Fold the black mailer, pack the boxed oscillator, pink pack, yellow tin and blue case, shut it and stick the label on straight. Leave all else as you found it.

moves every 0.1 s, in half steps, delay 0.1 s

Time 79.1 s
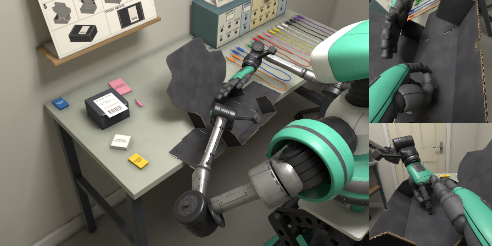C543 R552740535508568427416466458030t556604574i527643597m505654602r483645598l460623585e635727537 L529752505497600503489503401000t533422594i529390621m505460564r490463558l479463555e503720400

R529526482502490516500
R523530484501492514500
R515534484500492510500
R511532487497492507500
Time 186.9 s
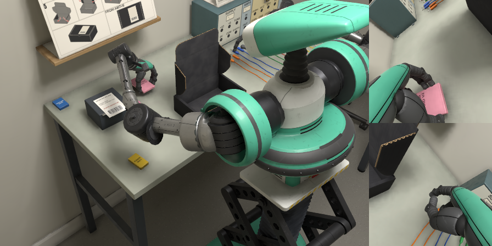C543 R562722588500600500412500548000t533578594i529609621m505540564r490537559l478537554e661694552 L459743565500600500439500421055t515489624i523421625m506418625r490459558l479459553e465707470

L538454403499476498500
L538458403500476497500
L537460401499476496500t500487499r500499499
L534458401498476497500
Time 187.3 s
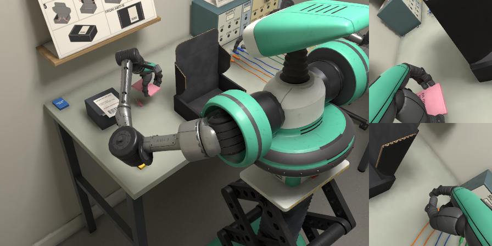C543 R562721588500600500412500548000t533578594i529609621m505540564r490537559l478537554e661694552 L465734546499600501453500412055t515489624i523421625m506418625r490458556l478459551e457709448

L534456401499476498500
L533460409499478498500
L524474441499486498500
L510490476
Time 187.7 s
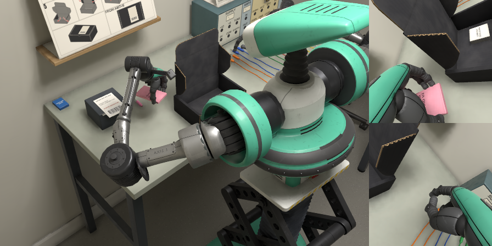C543 R562721588500600500412500548000t533578594i529609621m505540564r490537559l478537554e661694552 L472726527499600501467501405055t514489624i523421625m506418625r490458556l478459551e454705427

hold
hold
L500498500499500498500
hold
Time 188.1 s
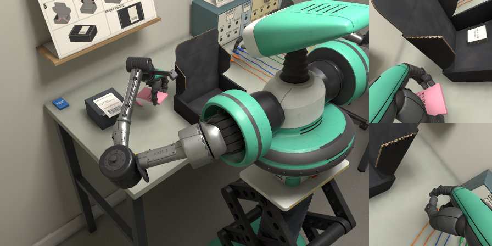C543 R562722588500600500412500548000t533578594i529609621m505540564r490537559l478537554e661694552 L473725526500600500468500405055t514489624i523421625m506418625r490458556l478459551e454703424

hold
L500500500
hold
B492500501
B477499503
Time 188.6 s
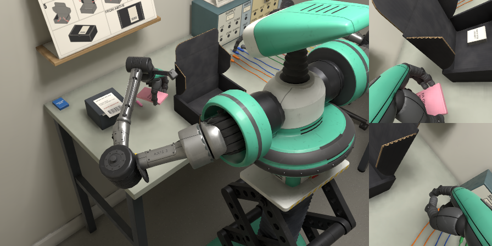C543 R562722588500600500412500548000t533578594i529609621m505540564r490537559l478537554e661694552 L473725526500600500468500405055t514489624i523421625m506418625r490458556l478459551e454703425

B460497506
B449496507
B443496508
B443497508
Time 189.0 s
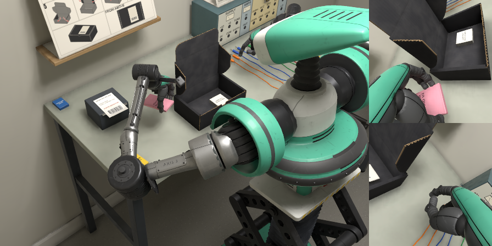C543 R568722577501600500412501547000t533578594i529609621m505540564r490537559l478537554e668694543 L480725514501600500470500405055t514489624i523421625m506418625r490458556l478459551e463703412

B450497508
B462497506
B477498503
hold
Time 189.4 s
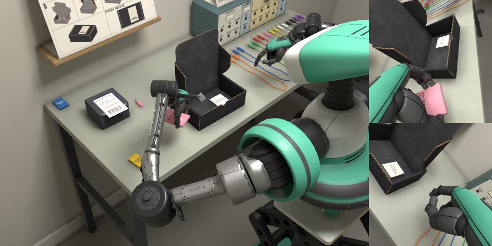C543 R579721560500600501411500545000t533578594i529609621m505540564r490537559l478537554e680694529 L493725496500600500472500404055t514489624i523421625m506418625r490458556l478459551e477703394

hold
hold
L498500501
hold
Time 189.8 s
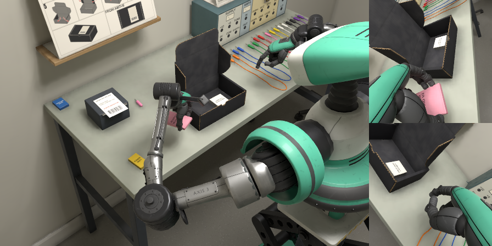C543 R580722560500600500411500545000t533578594i529609621m505540564r490537559l478537554e681694528 L493726495500600500472500404055t514489624i523421625m506418625r490458556l478459551e479703393

hold
hold
hold
hold
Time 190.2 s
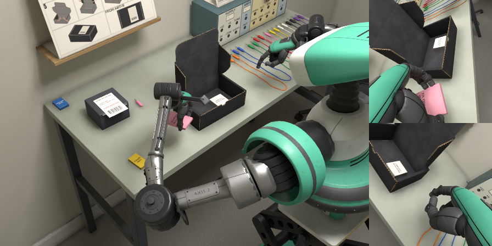C543 R581721559500600500411500545000t533578594i529609621m505540564r490537559l478537554e681694527 L494725495500600500472500404055t514489624i523421625m506418625r490458556l478459551e479703393

hold
L516498515500484500500
L531500532500468500500
L542500544500460500500
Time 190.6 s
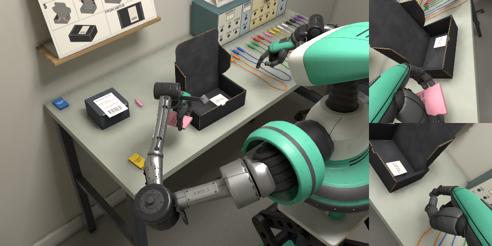C543 R580721559500600500411500545000t533578594i529609621m505540564r490537559l478537554e681694528 L494725496500600500475500403055t514489624i523421625m506418625r490458556l478459551e479704394

L542500544501460502500
L541500542501460502500
L539500541501460502500
L541500542501460502500
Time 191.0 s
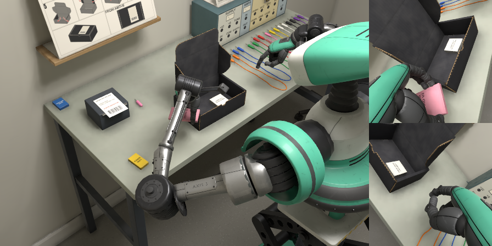C543 R580722560500600500411500545000t533578594i529609621m505540564r490537559l478537554e681694528 L502726504500600500503500400055t514489624i523421625m506418625r490458556l478459551e479707404

L541500542501460502500
L539500543500458500500
L538500542500458500500
L538500542501460502500
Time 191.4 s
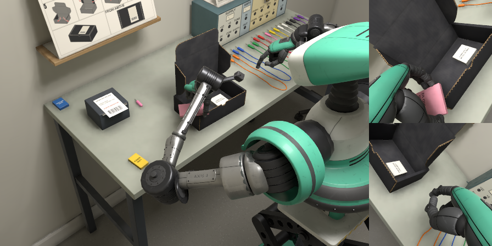C543 R580722560500600500411500545000t533578594i529609621m505540564r490537559l478537554e681694528 L510726513500600500532500405055t514489624i523421625m506418625r490458556l478459551e482710419

L541500542501460502500
L539500543500460500500e534496581
L539500543500460500500
L538500542501460502500
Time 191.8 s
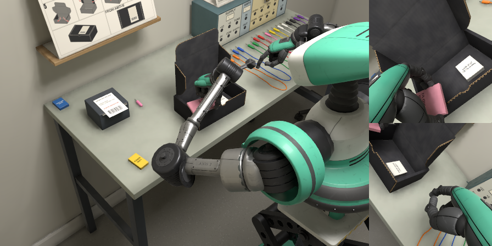C543 R580722559500600500411500545000t533578594i529609621m505540564r490537559l478537554e681694528 L518726522501600500557500418055t514489624i523421625m506418625r490458556l478459551e488711435

L537500537501462502500
L525500524501476502500t499487498i500507499r500499500
L510498510500490500500
hold
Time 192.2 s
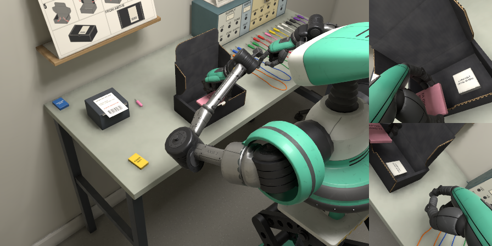C543 R581722560500600500411500545000t533578594i529609621m505540564r490537559l478537554e681695528 L525726529500600500576500435055t514489624i524421625m506418625r490457556l478459551e497711448

hold
hold
L485504523t502487499
L470512544500498500500
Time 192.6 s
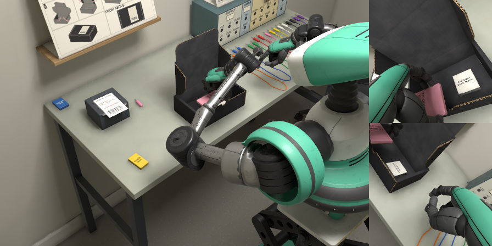C543 R580722559500600500411500545000t533578594i529609621m505540564r490537559l478537554e681695528 L525726529500600500576500435055t513489624i524421625m506418625r490457556l478459551e497710449

L465524550
L472538543
L482554526
L493564510e503518490
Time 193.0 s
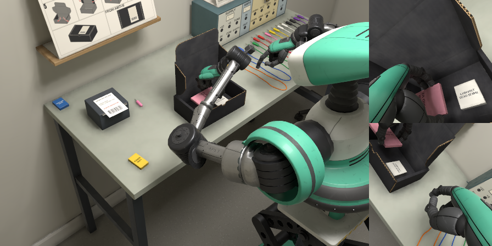C543 R580722560500600500411500545000t533578594i529609621m505540564r490537559l478537554e681695528 L519731538501600500577499436055t514489624i524421625m506418625r490457556l478459551e499710451

L498568501e502520486
L500564500e502520486
L502548499
L500532500
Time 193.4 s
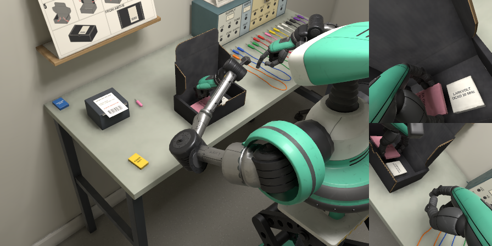C543 R580721559500600500411500545000t533578594i529609621m505540564r490537559l478537554e681694528 L518744540500600500577500436055t514489624i524421625m506418625r490457556l478459551e499714448

L500520500
L500520500
L502512499
Lt501490500i499505500m500504500
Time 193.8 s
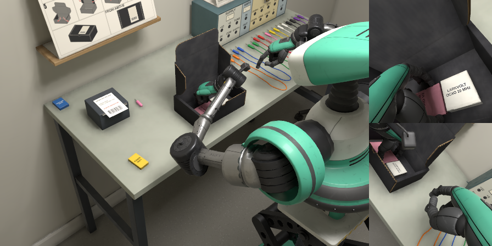C543 R580722560500600500411500545000t533578594i529609621m505540564r490537559l478537554e681694528 L518750540500600500577500436055t514489624i524421625m506418625r490457556l478459551e500716447

Lt500497500i500502500m500501500
L499502498t500501500i500499500m500499500
Lt500501500i500499500m500499500
Lt500502500i500498500m500498500
Lt500502500i500497500m500497500
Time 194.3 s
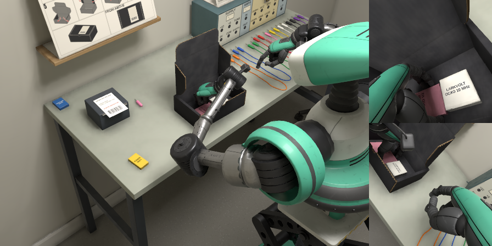C543 R580722559500600500411500545000t533578594i529609621m505540564r490537559l478537554e681694528 L518750539500600500577500436058t514491624i524420625m506417625r490457556l478459551e500716447

Lt500505500i500492500m500493500r500501501l500501501
Lt501508500i500488500m500490500r500500503l501502503
Lt501508500i500488499m500490500r500502506l501502505
Lt501506500i500491499m500492500r500501503
Lt501500500i500499500r500503504
